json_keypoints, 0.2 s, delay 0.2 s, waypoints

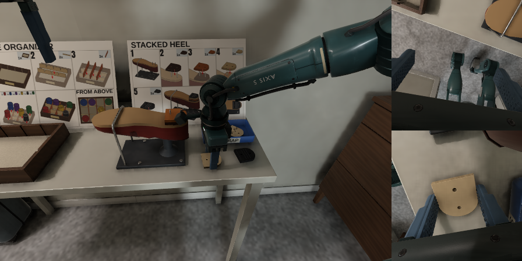R 479 -133 15, -1 1 -100, 100 -5 -1, 53. L 480 227 318, 0 0 -100, 0 -100 0, 110. Base. Camera 114 -16 404, 78 -15 -61, -19 -98 0
{"right": {"points": [479.4, -133.5, 134.7, 442.3, -131.1, 15.0, 515.0, -134.4, 14.5]}, "left": {"points": [480.5, 227.5, 437.8, 480.6, 162.5, 317.8, 480.4, 292.5, 317.7]}, "base": [0.0, 0.0, 0.000]}

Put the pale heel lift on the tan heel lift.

{"right": {"points": [470.6, -134.2, 171.0, 439.7, -131.6, 51.2, 500.3, -134.9, 50.8]}, "base": [-0.6, -0.4, 0.000]}
